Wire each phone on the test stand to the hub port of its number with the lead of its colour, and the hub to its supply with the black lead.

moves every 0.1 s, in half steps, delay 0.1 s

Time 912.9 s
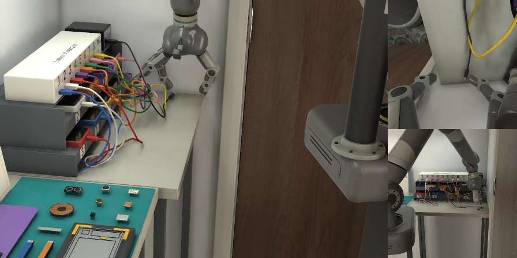C523 R502631627504598521403499525072t500451674i530625657m500546677r470625657e566507565

R498498501
R498500501500498500500
hold
hold
hold
Rt500496501m500504501
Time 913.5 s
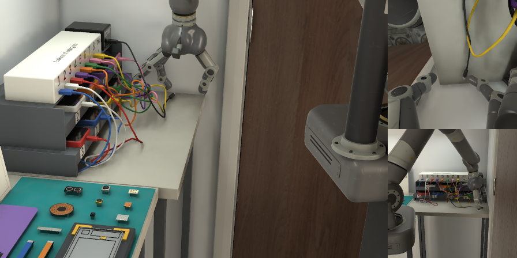C523 R502631628504598520403499524071t500452674i530625657m500546677r470625657e566508566

R500498500t500493501m500508501
Rm500507501
R498498501t500495501
hold
R498500501499500498500
R498498501
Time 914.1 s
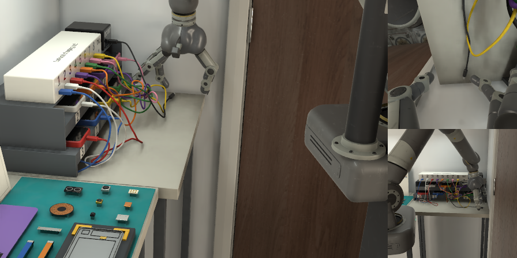C523 R502630628504598520403499524085t500445676i530625657m500553678r470625657e565508566

hold
R500500500
hold
hold
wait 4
R506504499t500496500m500505500
